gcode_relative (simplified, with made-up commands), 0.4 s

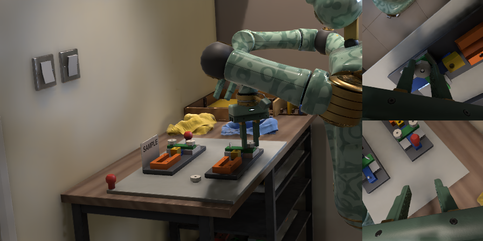R 574 -258 1019, 25 52 -82, 91 -42 1, 42. L 414 -44 918, -1 0 -100, 77 63 -1, 26. Base. Camera -115 1630 1394, 40 -89 -22, -92 -39 -7

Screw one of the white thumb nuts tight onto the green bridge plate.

T2 G91 G1 X0.5 Y0.5 Z-0.1 A0.2 B0.3 C4.9 S38.3
